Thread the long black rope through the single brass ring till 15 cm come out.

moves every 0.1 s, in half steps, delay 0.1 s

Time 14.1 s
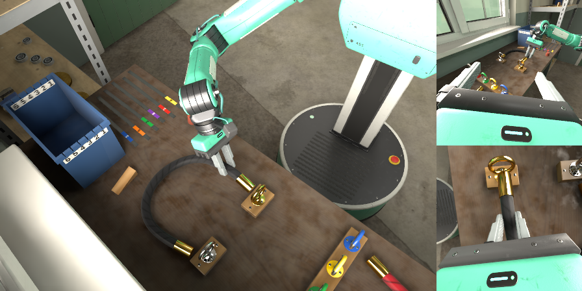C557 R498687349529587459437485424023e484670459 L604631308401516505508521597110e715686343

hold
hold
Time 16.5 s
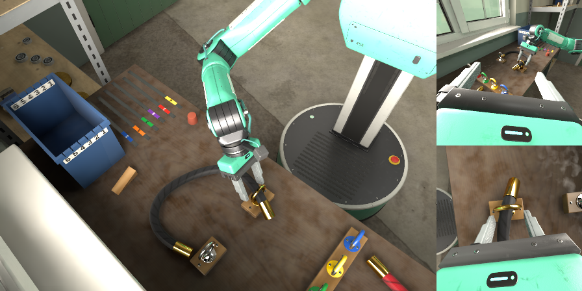C557 R514689335529587459437485424056e490674445 L604631308401516505508521597110e715686343

R498490506500502502500
R491482511502506506500
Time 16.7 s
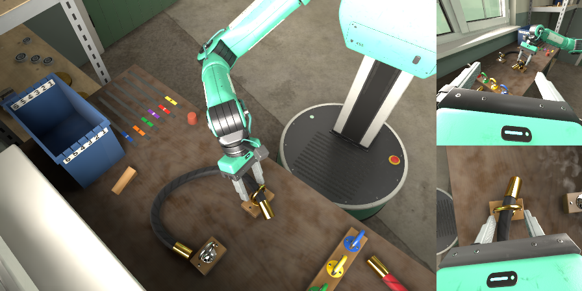C557 R514689335529587459437485424056e489674445 L604631308401516505508521597110e715686343

R493470512503512512500
R502462506505516516500
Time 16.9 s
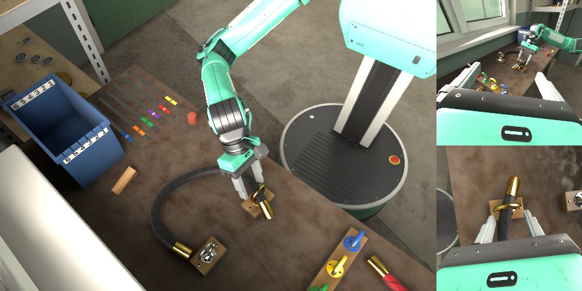C557 R513687336526587459436484425056e489673445 L604631308401516505508521597110e715686343

R519464493507518521500
R536470478506520523500
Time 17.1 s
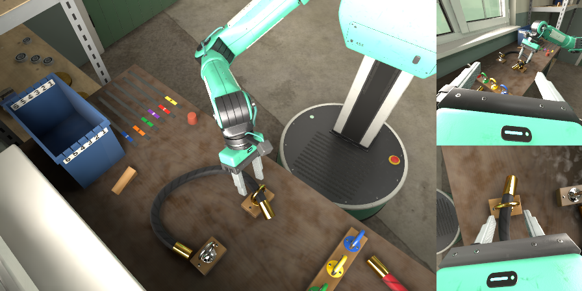C557 R513683337516590459432481430056e488670441 L604631308401516505508521597110e715686343

R546476471506520523500e523486427
R546478471507518521500
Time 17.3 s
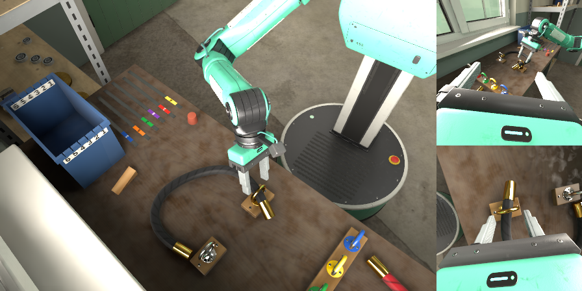C557 R518680334506592461428476434056e490668434 L604631308401516505508521597110e715686343

R536484478505514516500
R523488486503510510500e505478464
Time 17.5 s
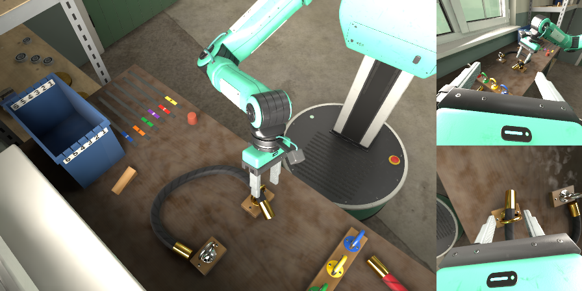C557 R523678331497593463426473438056e492666428 L604631308401516505508521597110e715686343

R512492495502506504500e499482482
R504496500500502502500
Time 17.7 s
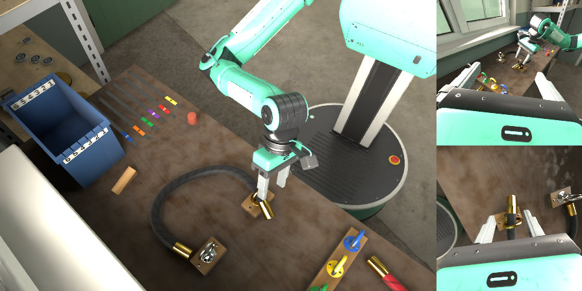C557 R525677329493593464425471440056e492664425 L604631308401516505508521597110e715686343

hold
hold
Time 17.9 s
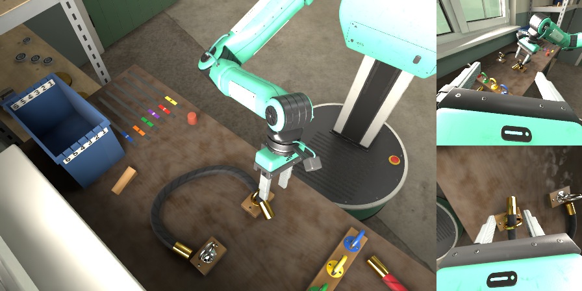C557 R525677329492593464425470441056e492664425 L604631308401516505508521597110e715686343

L500498502
hold
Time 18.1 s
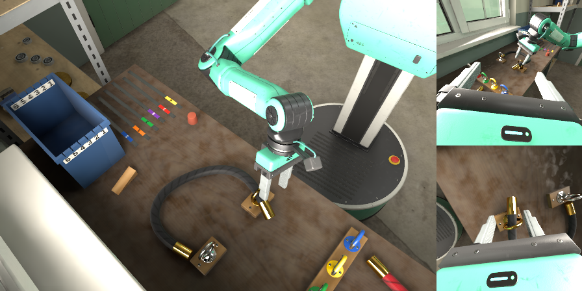C557 R525677329492593464425470441056e492664425 L604631308401516505508521597110e715686343

R496508498500502500500
R493522491498506498497
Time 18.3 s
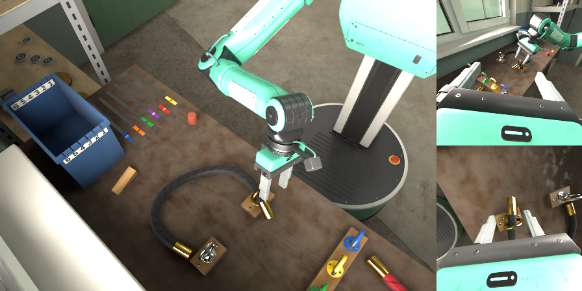C557 R525677329492593464425470441056e492664425 L604631308401516505508521597110e715686343

R491538483498512498500
R490548477496514498500
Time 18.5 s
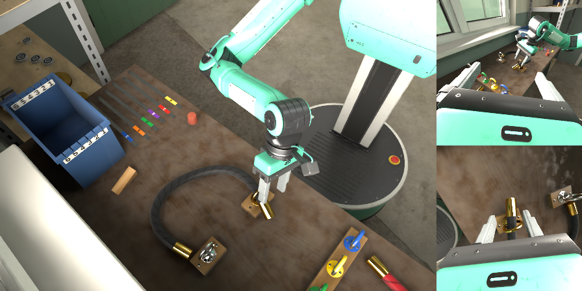C557 R524681328492593464423471443053e493665426 L604631308401516505508521597110e715686343

R490550477496510498500
R491544481498506500497
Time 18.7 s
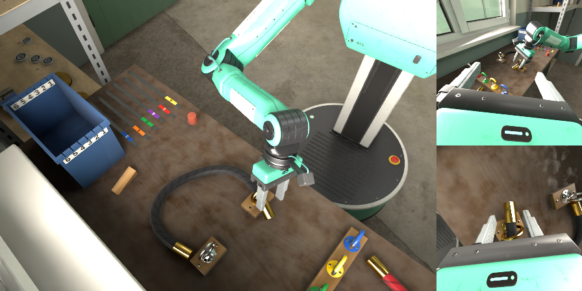C557 R523686325491593463420471447053e494667425 L604631308401516505508521597110e715686343

R493534487
R497528490
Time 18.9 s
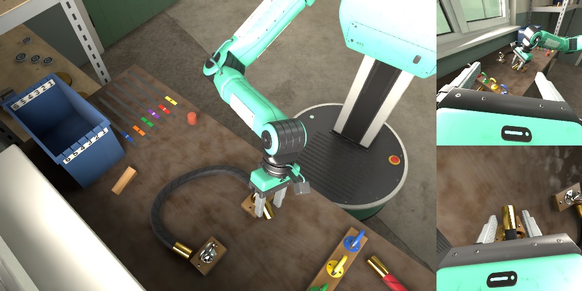C557 R522691322490592463419471449050e495669425 L604631308401516505508521597110e715686343

R496518496
R500506500
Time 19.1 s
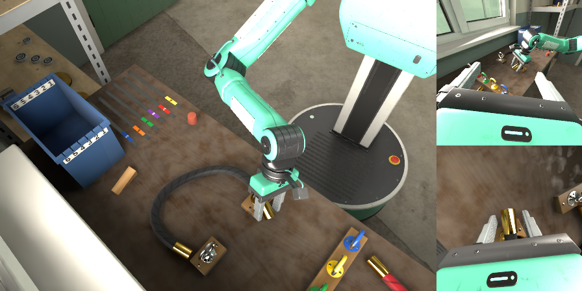C557 R522694321490592463419471449050e496670425 L604631308401516505508521597110e715686343

hold
R500498502500500500460
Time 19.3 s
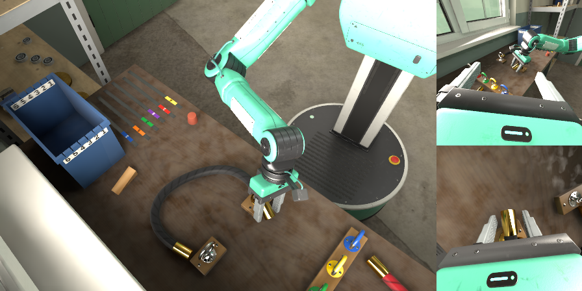C557 R522694321490592463419471449050e496670425 L604631308401516505508521597110e715686343

R500498502500500500460
R500498502500500500460
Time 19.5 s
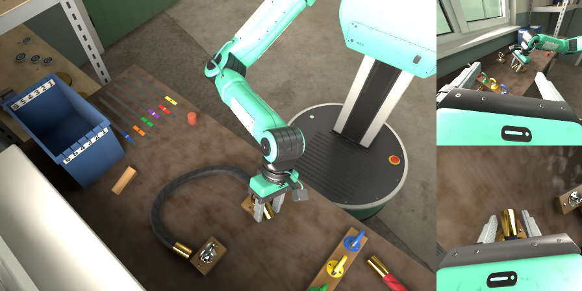C557 R522694321490592463419471449028e496670425 L604631308401516505508521597110e715686343

R500498502500500500472
hold
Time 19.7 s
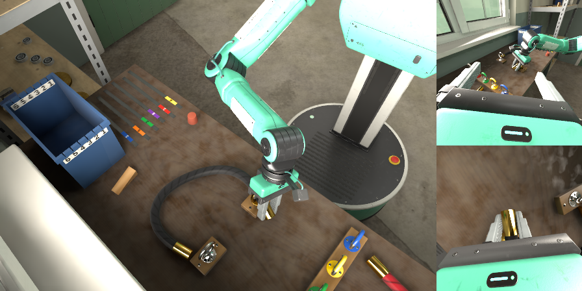C557 R522694321490592463419471449027e496670425 L604631308401516505508521597110e715686343

hold
R514498495500496498500
R529500486500490498500
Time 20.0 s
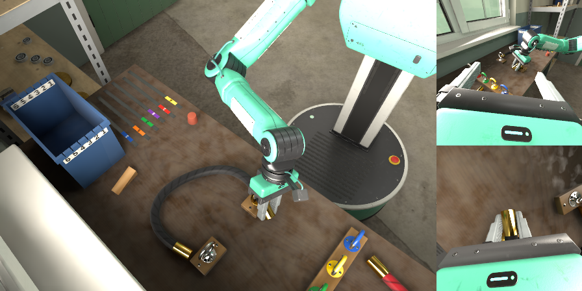C557 R523694321491593463420471448027e497670425 L604631308401516505508521597110e715686343

R546502477500486498500
R554504470500484496500e529504464
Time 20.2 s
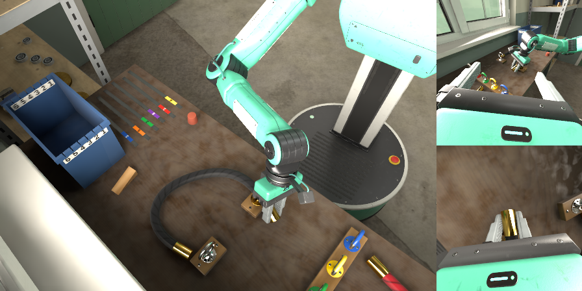C557 R526695319492593463421472445027e497670423 L604631308401516505508521597110e715686343

R561504466500480496500e533504458
R559506466502480496500
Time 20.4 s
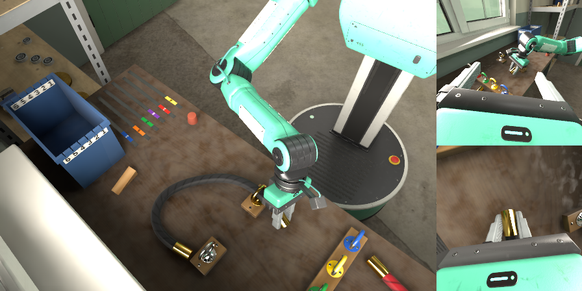C557 R534696314497593463426473438027e502670418 L604631308401516505508521597110e715686343

R557506464500482496500
R555508464500482496500
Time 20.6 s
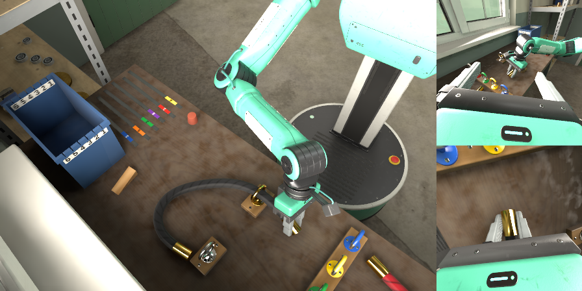C557 R540697310501593464430475433027e505669414 L604631308401516505508521597110e715686343

R544508473500484498500
R531506482500490498500
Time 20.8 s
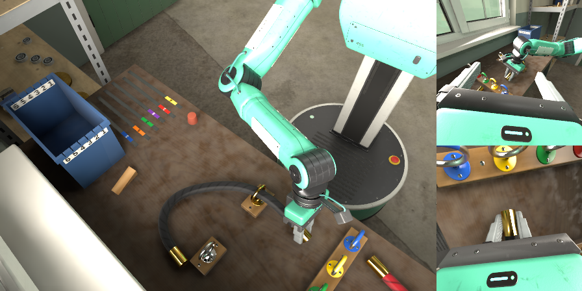C557 R544698308503593464433476430027e507669412 L604631308401516505508521597110e715686343

R515502491
R506498498500498500500
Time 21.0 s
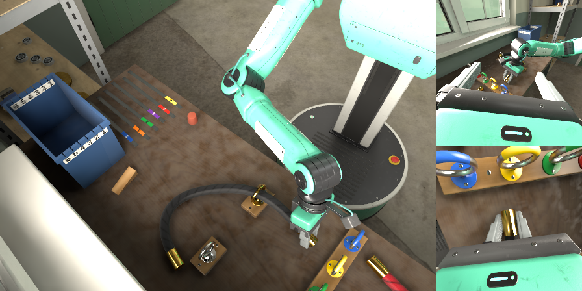C557 R547698306505593465435476428027e509669409 L604631308401516505508521597110e715686343

hold
hold
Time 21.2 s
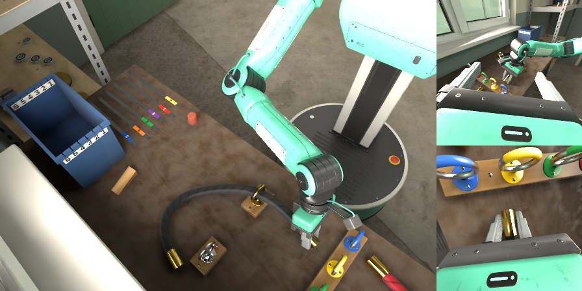C557 R547698306505593465436476427027e509669409 L604631308401516505508521597110e715686343

R500496502498500500517
hold
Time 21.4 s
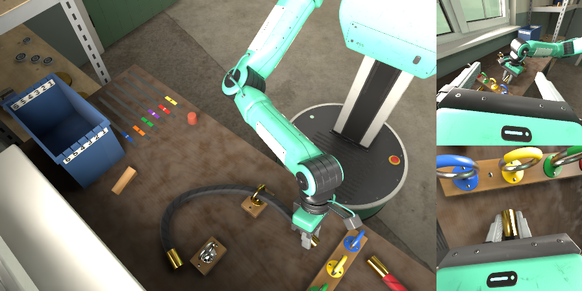C557 R547698306505593464436476427037e509669409 L604631308401516505508521597110e715686343

hold
hold
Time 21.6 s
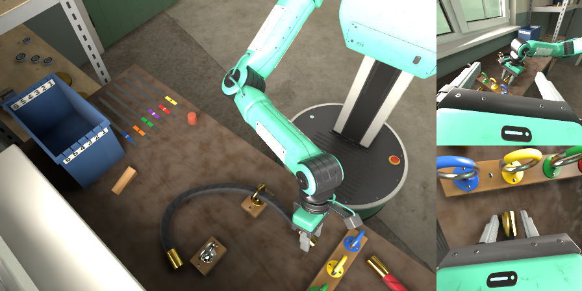C557 R547698306505593464436476427044e509669409 L604631308401516505508521597110e715686343

R498498504500500500503
R497486508
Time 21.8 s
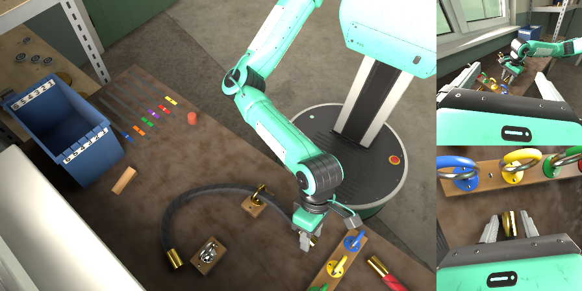C557 R547698306505593464436476427047e509669409 L604631308401516505508521597110e715686343

R497468514500500500505
R495446520
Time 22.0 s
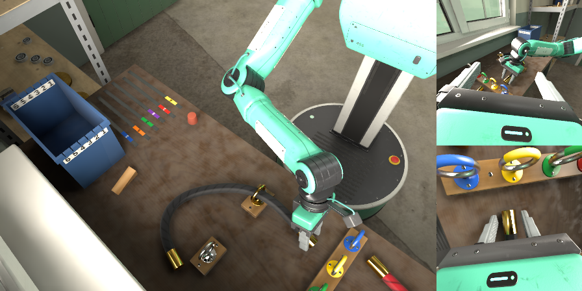C557 R547696306505593464436476428052e509668409 L604631308401516505508521597110e715686343

R490430525500500500504e486482499
R484418529
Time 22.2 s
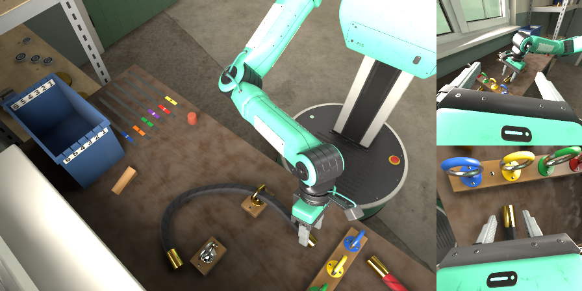C557 R546688309505593464436475428056e506666409 L604631308401516505509521597110e715686343

R480414531500500500503
R478416526
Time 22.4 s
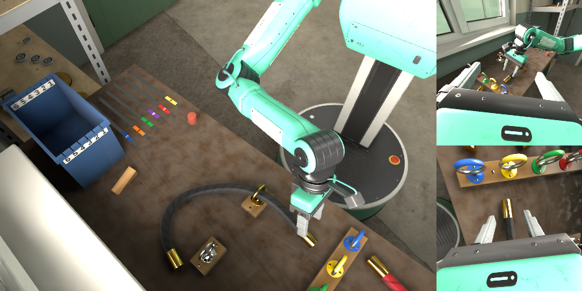C557 R544679312505593464436475428059e503663410 L604631308401516505509521597110e715686343

R480426525
R485444519
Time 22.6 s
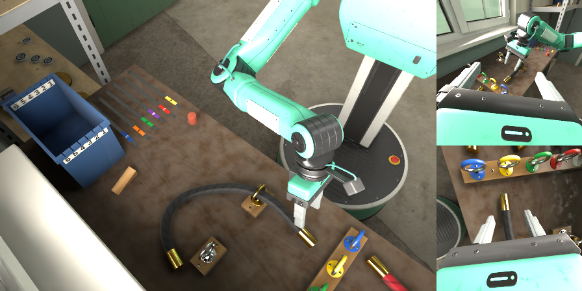C557 R542673314505593464436475428059e502661410 L604631308401516505509521597110e715686343

R491464513
R495482508
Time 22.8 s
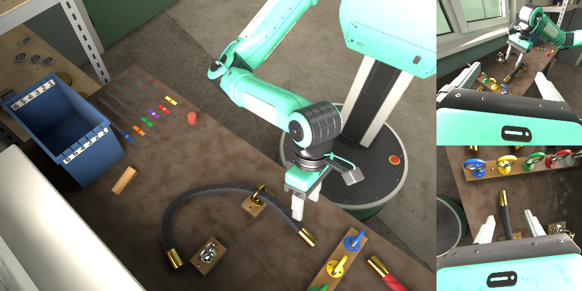C557 R541668315505593464436475428059e500658410 L604631308401516505508521597110e715686343

R498492504
hold
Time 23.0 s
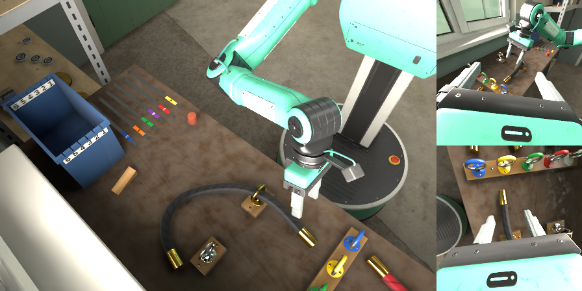C557 R540667316505593464436476427059e499657410 L604631308401516505508521597110e715686343

hold
hold
